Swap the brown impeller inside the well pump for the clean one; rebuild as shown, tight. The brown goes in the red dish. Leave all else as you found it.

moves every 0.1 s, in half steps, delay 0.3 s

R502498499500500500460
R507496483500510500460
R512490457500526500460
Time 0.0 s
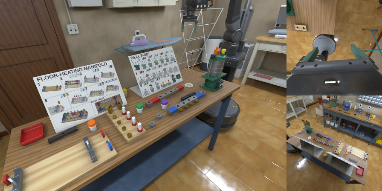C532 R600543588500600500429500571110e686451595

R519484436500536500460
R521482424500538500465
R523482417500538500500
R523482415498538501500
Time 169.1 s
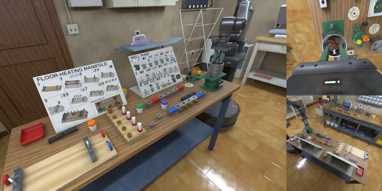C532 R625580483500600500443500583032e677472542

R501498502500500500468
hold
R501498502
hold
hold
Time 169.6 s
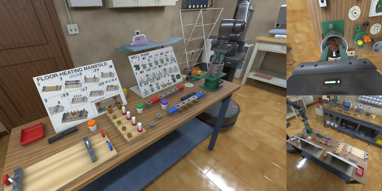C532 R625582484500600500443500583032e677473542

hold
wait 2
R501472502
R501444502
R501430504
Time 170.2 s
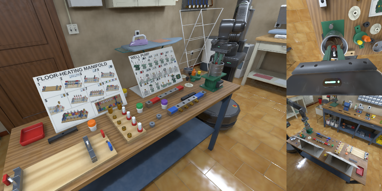C532 R625582484500600500443500583018e677473542

R498432505
R491448516
R482468532
R471492555
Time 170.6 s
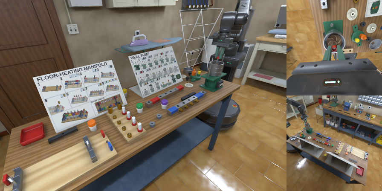C532 R625570484500600500443500582018e679470545

R463508573
R456524584
R452534585
R453544583
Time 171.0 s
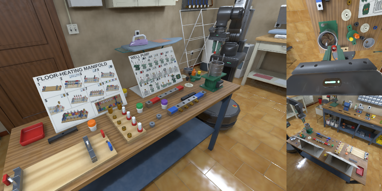C532 R620565492500600500443500582018e679466551

R459554581
R461562576
R461564574
R462566571
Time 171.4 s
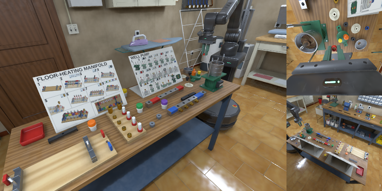C532 R610574510501600500443500582018e673465557

R462566571
R462568571
R462566571
R464568571
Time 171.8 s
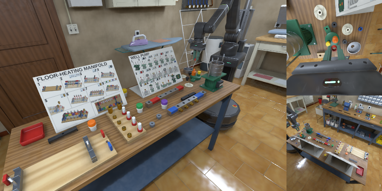C532 R601589526501600500443500582018e664469559

R464568571
R462568571
R464568566
R472572553
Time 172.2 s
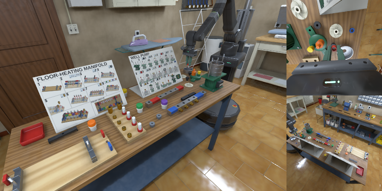C532 R593602539501600500443500582018e653475561

R483572534
R493560515
R499542504
R503520501
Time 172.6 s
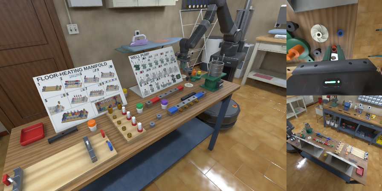C532 R585620554501600500444500583018e640484564

hold
hold
R503500501500500500514
hold
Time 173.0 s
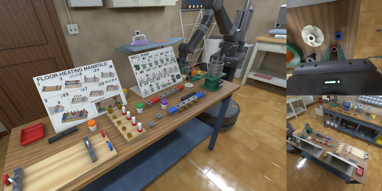C532 R584627555500600500443500582018e635491562

hold
hold
R502482499
R504456499
R510438486500500500503
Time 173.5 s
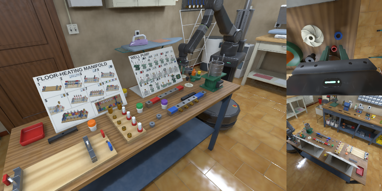C532 R585628555500600500443500582032e634491562

R520436467
R530436449
R538434435
R542432429
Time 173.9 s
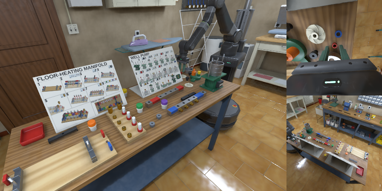C532 R585620554500600500444500583035e639486564

R544432427
R544432427
R542432427
R542432427
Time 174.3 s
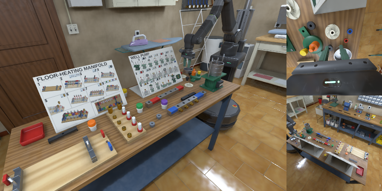C532 R593606541500600500443500582035e650477560

R542432427
R542432427
R542432427
R542432429
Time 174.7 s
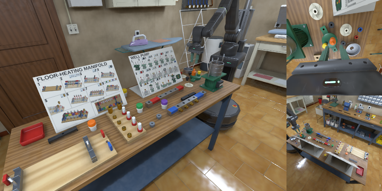C532 R602591525500600500444500583035e662470557

R542432429
R542434427
R542434427
R541442432
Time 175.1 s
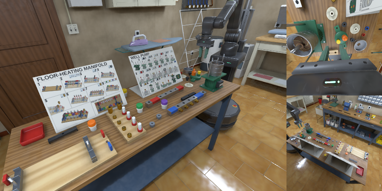C532 R611576509500600500444500583035e672466556

R539456437
R532488446
R522526462
R513554478
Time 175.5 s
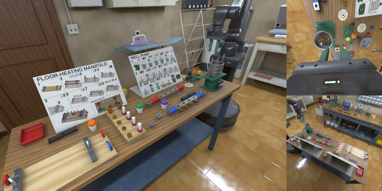C532 R620563493500600500444500583035e679465553

R507568491
R503568501
R499560504
R499548504
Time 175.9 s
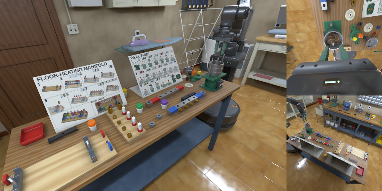C532 R625566484500600501444500583035e680468547

R501538502
R501526502
R501514502
R501504502
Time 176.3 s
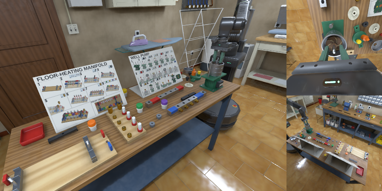C532 R625580484500600500443500583035e677472542

hold
hold
R501498502500500500465
hold
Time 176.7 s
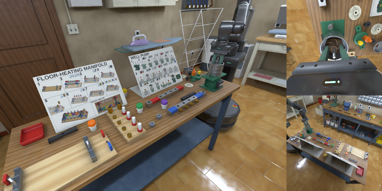C532 R625584484500600500443500582035e677474541

hold
hold
hold
hold
hold
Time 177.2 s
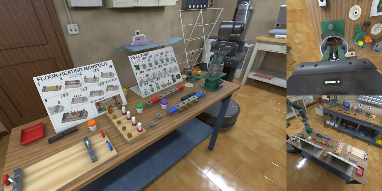C532 R625584484500600500443500582022e676474541

hold
R501474502
R501448502
R501434502
R501432502
R500426500
R498426494
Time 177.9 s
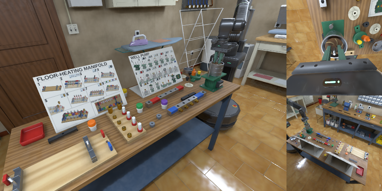C532 R625579484500600500443500582021e678472543

R487426475
R475430456
R468438441
R468446435
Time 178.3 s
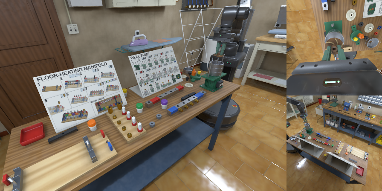C532 R625563483500600500443500582021e680468547

R471456443498498501500
R477466455
R487480477
R495492493
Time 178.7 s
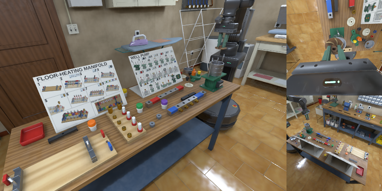C532 R618550471501600501443500582021e677474540

hold
hold
hold
B500503497
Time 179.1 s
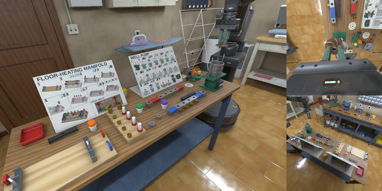C532 R615545464500600500443500582021e674479536

B499508492
B499514486
B498520480
B498525473
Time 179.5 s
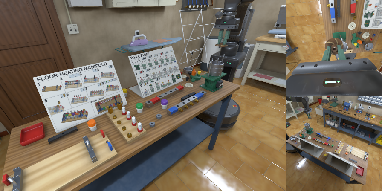C532 R614545465500600500443500582021e674479536

B497530468
B497536463
B497541458
B497546453
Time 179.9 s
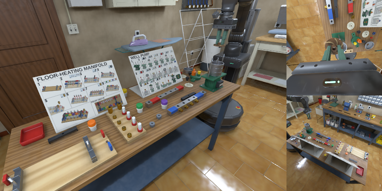C532 R612545466500600500449500586021e676479533

B497550448
B497554443
B497558440
B497561436
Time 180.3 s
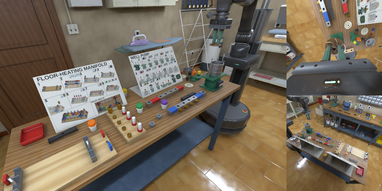C532 R608545469500600500459500591021e679479528

B497564433
B497567430
B498570428
B498571426
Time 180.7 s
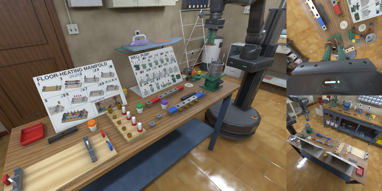C532 R602545475500600500476500597021e683479520

B497572425
B497573424
B497574423
B497574423
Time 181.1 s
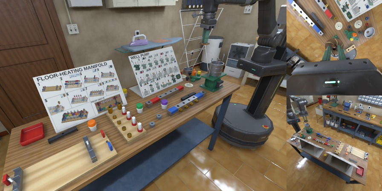C532 R595545484500600500501500600021e685479509

B497574424
B497573425
B497571426
B497569428
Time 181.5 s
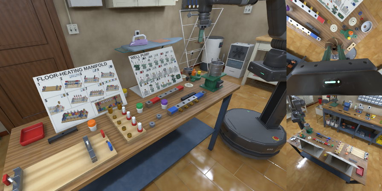C532 R592545494500600500524500597021e684479498

B498567430
B498564433
B497561436
B496558440
